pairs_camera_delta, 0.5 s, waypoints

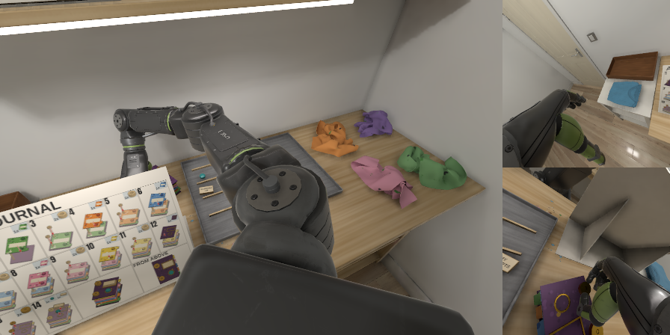R -324 70 716, 0 66 75, 13 74 -66, 11, tips 17 29 107, 17 65 109, 6 45 69, -10 42 62, -22 40 56. L -516 192 -54, 0 71 70, 97 18 -18, 96, tips 15 12 123, 21 -106 124, 4 -106 125, -13 -107 122, -28 -104 102. Base. Head -75 45. Camera 623, 0 -71 -70

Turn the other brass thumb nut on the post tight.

R: position x=+1 y=+0 z=+0 rotation rx=-0.3 ry=+0.0 rz=+0.1 grip=+1 thumb thumb_x=-14 thumb_y=+0 thumb_z=+0 index index_x=+13 index_y=-1 index_z=+0 middle middle_x=+0 middle_y=+0 middle_z=-1 ring ring_x=+0 ring_y=+0 ring_z=-1 little little_x=+1 little_y=+0 little_z=+0 | L: position x=+0 y=+0 z=+0 rotation rx=+0.1 ry=+0.0 rz=+0.0 | base forward=+0 left=+0 turn_left=+0.0
